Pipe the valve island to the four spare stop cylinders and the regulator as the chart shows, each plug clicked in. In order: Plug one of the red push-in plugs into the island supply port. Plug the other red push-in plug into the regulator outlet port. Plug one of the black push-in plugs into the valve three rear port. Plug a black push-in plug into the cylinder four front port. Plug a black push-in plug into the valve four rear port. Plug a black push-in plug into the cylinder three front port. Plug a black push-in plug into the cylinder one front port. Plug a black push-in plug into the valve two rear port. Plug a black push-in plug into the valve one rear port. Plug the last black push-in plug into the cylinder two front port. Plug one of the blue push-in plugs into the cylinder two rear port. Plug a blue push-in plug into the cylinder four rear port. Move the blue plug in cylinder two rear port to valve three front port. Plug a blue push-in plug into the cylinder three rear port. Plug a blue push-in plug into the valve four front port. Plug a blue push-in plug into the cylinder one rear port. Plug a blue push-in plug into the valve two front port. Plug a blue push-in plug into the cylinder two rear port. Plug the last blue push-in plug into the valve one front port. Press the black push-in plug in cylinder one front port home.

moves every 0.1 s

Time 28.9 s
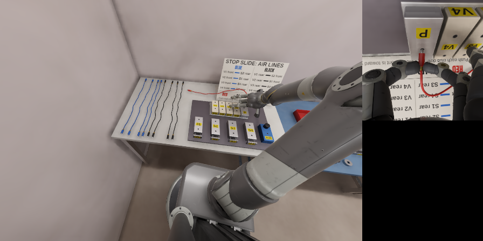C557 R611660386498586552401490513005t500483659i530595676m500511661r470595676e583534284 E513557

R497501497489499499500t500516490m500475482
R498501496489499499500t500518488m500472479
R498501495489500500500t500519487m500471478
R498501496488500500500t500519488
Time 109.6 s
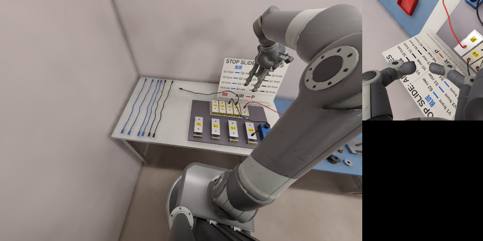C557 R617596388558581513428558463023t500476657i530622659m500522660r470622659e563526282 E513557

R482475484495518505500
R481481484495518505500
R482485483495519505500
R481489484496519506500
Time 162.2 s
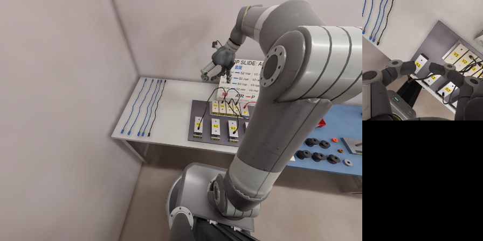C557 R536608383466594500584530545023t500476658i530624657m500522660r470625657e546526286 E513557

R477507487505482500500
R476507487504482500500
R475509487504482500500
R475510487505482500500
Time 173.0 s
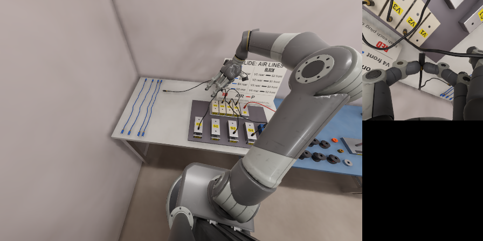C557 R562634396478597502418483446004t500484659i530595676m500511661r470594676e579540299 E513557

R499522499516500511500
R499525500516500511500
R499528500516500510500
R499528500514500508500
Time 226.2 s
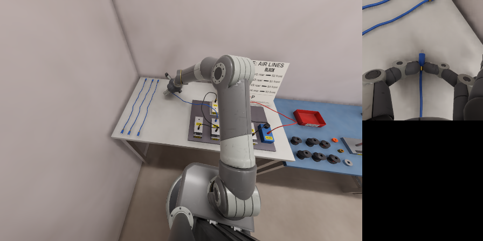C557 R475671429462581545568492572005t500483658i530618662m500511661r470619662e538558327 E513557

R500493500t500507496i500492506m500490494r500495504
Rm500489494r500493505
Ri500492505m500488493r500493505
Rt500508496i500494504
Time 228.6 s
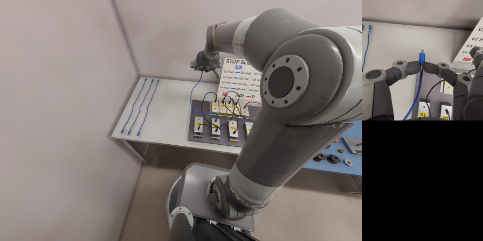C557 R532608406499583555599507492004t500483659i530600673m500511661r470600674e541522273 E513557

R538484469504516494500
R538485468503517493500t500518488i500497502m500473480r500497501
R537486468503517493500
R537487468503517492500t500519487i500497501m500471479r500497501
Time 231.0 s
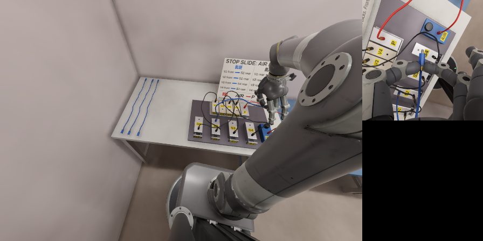C557 R608623348524597493525487404004t500483659i530593677m500511661r470593677e550521270 E513557

R506520499497504517500i500501500r500501500
R505518499496502518500
R503517499496500518500t500518488m500473481
R502518500496500518500t500518487m500473480
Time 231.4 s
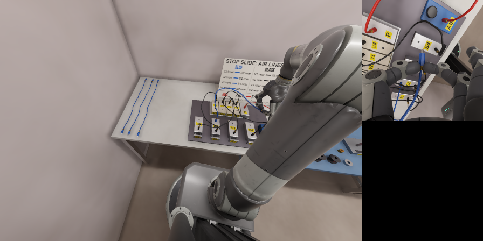C557 R609631347497599486525487404004t500483659i530595676m500511661r470595676e557525282 E513557

R502520500496500518500i500499500m500473481r500499500
R502524500496500518500t500516489m500476483
R501528499496500518500t500515490i500499500m500478485r500499500
R499531499497500516500
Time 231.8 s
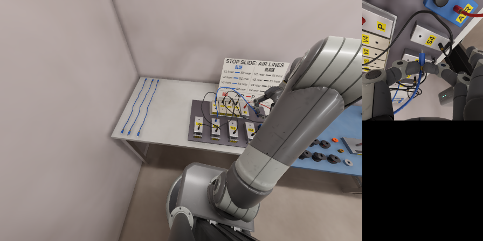C557 R609641347471593479529488405004t500483659i530593677m500511661r470593677e569534296 E513557

R498531499497500512500
R498526498498500508500t500511493i500498501m500483490r500498501
R498519498499500505500t500510493i500499501m500485491r500499501
R499510499t500511493i500500501m500484490r500501500
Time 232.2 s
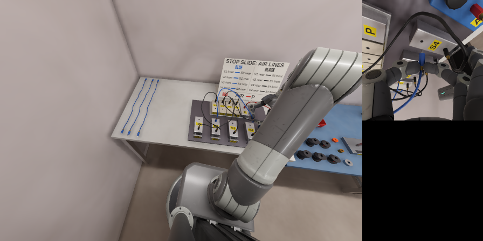C557 R608653346458588476530489405004t500483659i530592677m500511661r470592677e576542303 E513557

R500503500500500501500t500510493i500501500m500485491
Ri500501499
Ri500501499
hold
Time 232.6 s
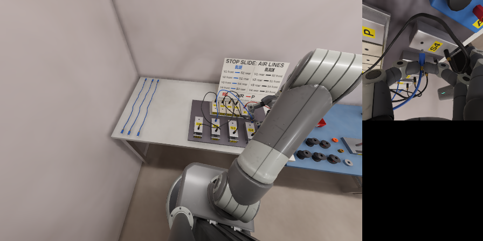C557 R608653346457587476531489405005t500483659i530593677m500511661r470594677e577542303 E513557

hold
R500503500500501501500
R500506500
R501508499500501502500
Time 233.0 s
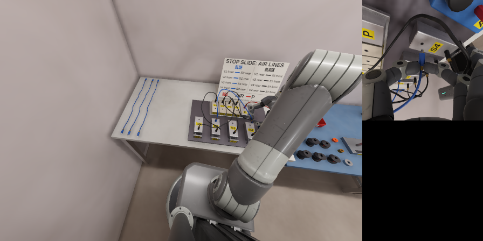C557 R608655346456587476530489405005t500483659i530594677m500511661r470594677e578543304 E513557

R501509499500501503500
R500509499
R499507500500500501500
R497504499
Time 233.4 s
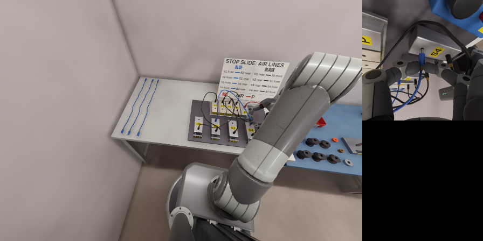C557 R608658346453585477529490405005t500483659i530594677m500511661r470594677e580545306 E513557

R497503499
R497503499
R497503499
R499503500
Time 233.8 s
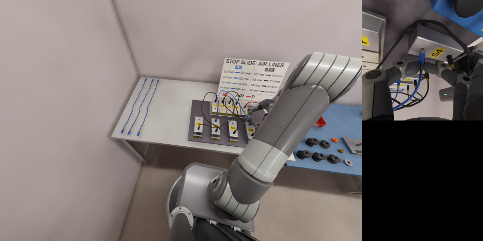C557 R607660346453585477529490405005t500483659i530594676m500511661r470594677e579545306 E513557

R501502500500500499500
R503500501503499495500t500511494m500483490
R505499500505499491500t500513493m500480488r500501499
R505499499506499490500t500515491m500477485
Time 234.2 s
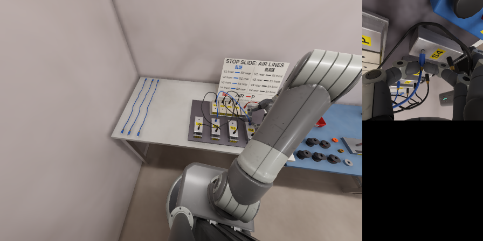C557 R608660346459589479530492405005t500483659i530594676m500511661r470594677e577542304 E513557

R505499500506499489500t500513492m500480487r500500499
R505500500506500488500t500511493i500499500m500483490r500499501
R504500499507500489500t500513492m500480488
R504500499507499489500t500511493m500483490r500499501
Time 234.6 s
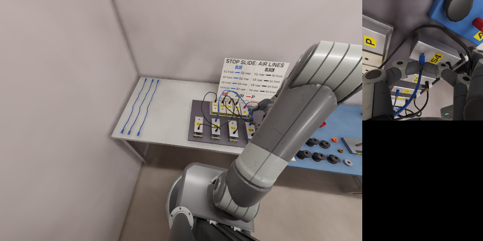C557 R610659346475596488529496405004t500483659i530593677m500511661r470594677e570536298 E513557

R504501499506499490500m500484490
R502503499503500493500t500512493i500501500m500482489r500500499
R501505500t500514491m500479486
R501506500t500516490i500501500m500476484
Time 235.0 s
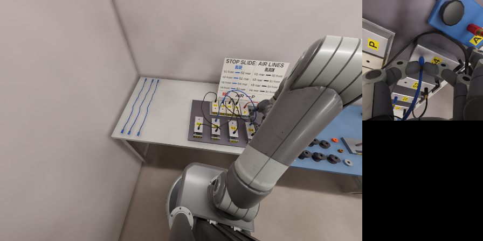C557 R611660346485599494530499405005t500483659i530594676m500511661r470593677e566532294 E513557

R500507500t500517489m500474482r500501500
R500508500t500519488m500472480r500501500
R501508500t500520487m500470478
R500508499
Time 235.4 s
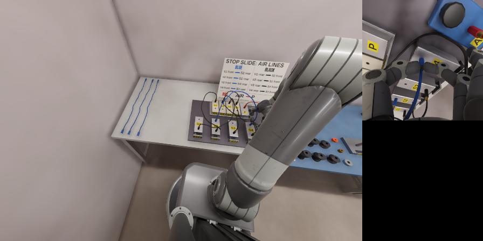C557 R612661346485599494530499404005t500483659i530594676m500511661r470594676e567533295 E513557

R498506499
hold
hold
hold
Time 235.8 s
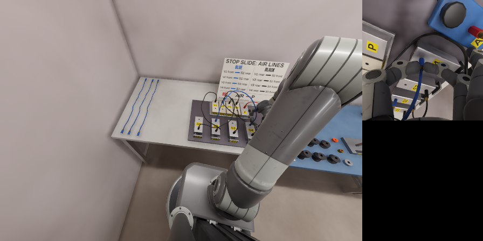C557 R612661346485599494530499404005t500483659i530594676m500511661r470594676e566533295 E513557

hold
hold
hold
hold
R500500500500500500500
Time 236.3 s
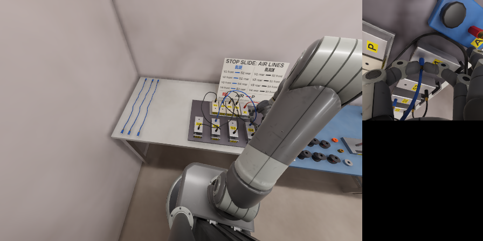C557 R612661346485599494530499405004t500483659i530594676m500511661r470594676e566533295 E513557

hold
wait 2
Rt500519487i500502499m500472479r500502499
Rt500512492i500512494m500482487r500512494
Rt500503497i500520488m500497496r500520489
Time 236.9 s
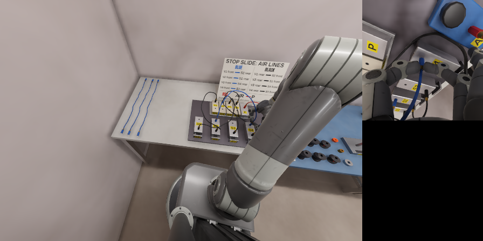C557 R612661346485599494530499405004t500484659i530600674m500511661r470601673e566533295 E513557

Rt500498499i500525484m500505499r500523486
Rt500497499i500516489m500506499r500519487
Rt500497499i500511492m500506499r500512490
Ri500507495m500503500
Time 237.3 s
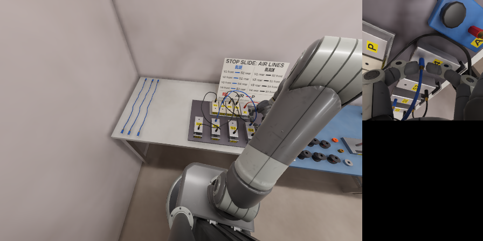C557 R611661346485599494530499404012t500481658i530621660m500517660r470622659e566533295 E513557

Rr500502498
R501498500t500495500m500505500r500505496
R502493500m500505500r500505496
R504484501
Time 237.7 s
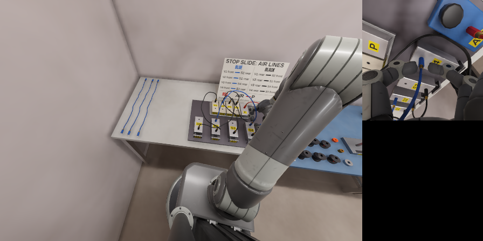C557 R612659346485599494530499404020t500478657i530625657m500521660r470625657e566533294 E513557

R508470502
R511458503
R511451503499500501500
R509449503
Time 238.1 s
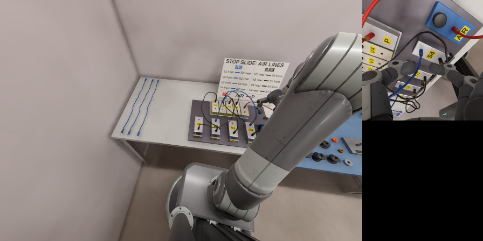C557 R617640348485599494530498404022t500476657i530625657m500522660r470623658e564530289 E513557

R506448502
R504447501
R503446501
R501449501500497500500
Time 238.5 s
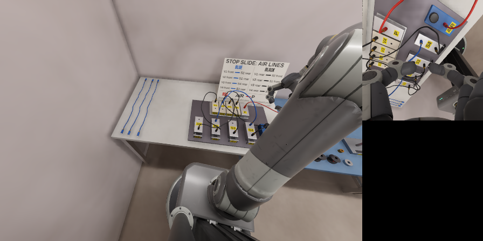C557 R618617348485599494530499405022t500476657i530625657m500522660r470623658e562527283 E513557

R496454499500491500500
R491459498500485500500
R489467498500483500500
R489475498500482501500
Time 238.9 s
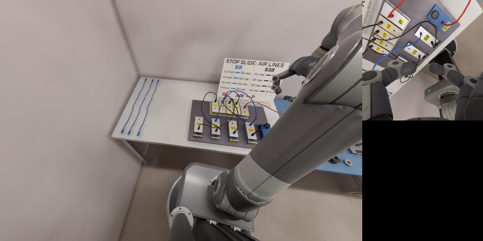C557 R615600347487599492550499413022t500476657i530625657m500522660r470623658e559524278 E513557

R488479497500481501500
R488480497500481500500
R488481497500481500500
R488482497500482500500
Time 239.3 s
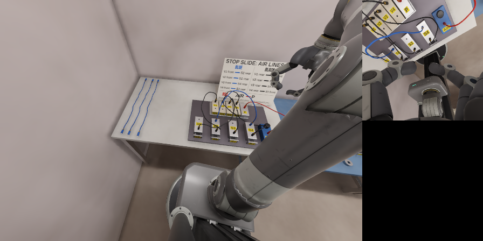C557 R610591346490599489573500431022t500476658i530625657m500522660r470623658e557523275 E513557

R489483497500482500500
R488484497500482500500
R488484497500482501500
R488485497500482501500
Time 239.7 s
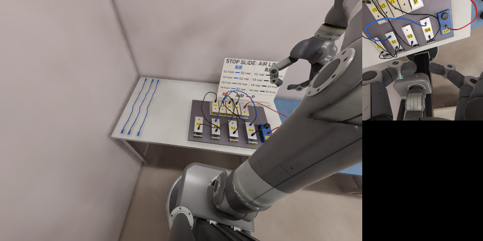C557 R605584344493599488589500454022t500476657i530625657m500522660r470623658e555522271 E513557

R488485497501482500500
R488485497501481500500
R488485498500481501500
R489486499500482500500
